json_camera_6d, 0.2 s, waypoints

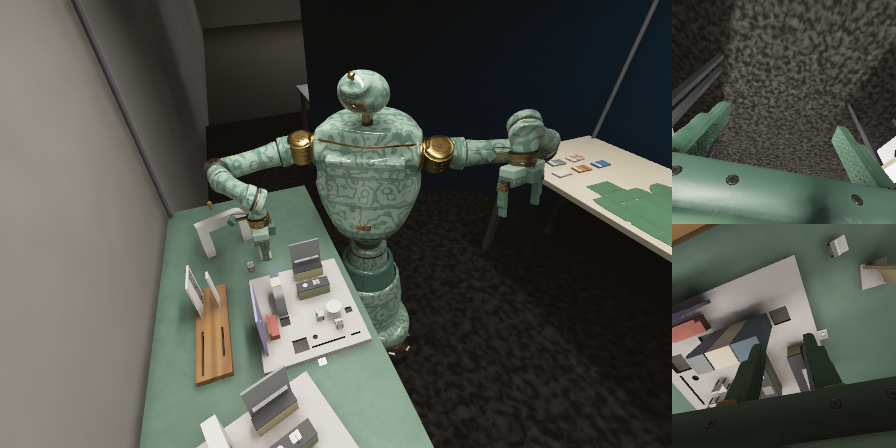R -231 94 1090, 5 80 60, -19 -59 79, 41. L 503 -49 903, 15 90 41, 91 -30 30, 110. Base. Camera 908, -5 -79 -62
{"right": {"position": [-0.231, 0.094, 1.090], "rotation": [-0.980, 0.156, -0.124, -0.193, -0.585, 0.787], "gripper": 0.041}, "left": {"position": [0.503, -0.049, 0.903], "rotation": [-0.395, -0.326, 0.859, 0.906, -0.295, 0.304], "gripper": 0.110}, "base": [0.000, 0.000, 0.000]}

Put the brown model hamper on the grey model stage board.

{"right": {"position": [-0.283, 0.065, 1.122], "rotation": [-0.987, 0.131, -0.089, -0.150, -0.599, 0.787], "gripper": 0.041}, "left": {"position": [0.503, -0.050, 0.903], "rotation": [-0.395, -0.326, 0.859, 0.906, -0.296, 0.304], "gripper": 0.110}, "base": [0.000, 0.000, 0.000]}
